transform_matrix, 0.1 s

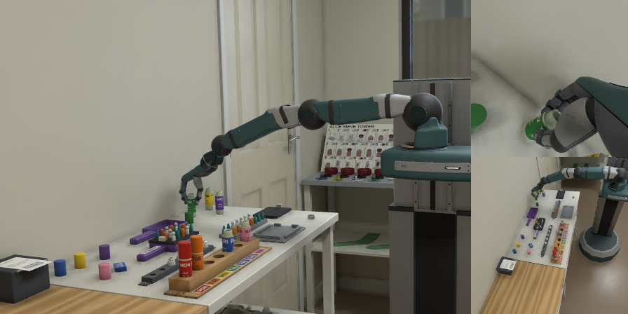R 82 -809 59, 0 -7 -100, 1 -100 7, 23, tips 15 28 124, 22 66 125, 4 66 125. Base. Camera 1925 463 487, -86 -50 -12, -50 86 -4
matrix: 1.000 0.010 0.000 0.082 0.010 -0.998 -0.067 -0.809 0.000 0.067 -0.998 0.059; gripper: 0.023; thumb: 0.015 0.028 0.124; index: 0.022 0.066 0.125; middle: 0.004 0.066 0.125
base: 0.000 0.000 0.000

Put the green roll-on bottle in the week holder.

matrix: 1.000 0.012 0.003 0.082 0.012 -0.997 -0.070 -0.809 0.002 0.070 -0.998 0.083; gripper: 0.008; thumb: 0.017 0.046 0.118; index: 0.021 0.053 0.121; middle: 0.004 0.060 0.123
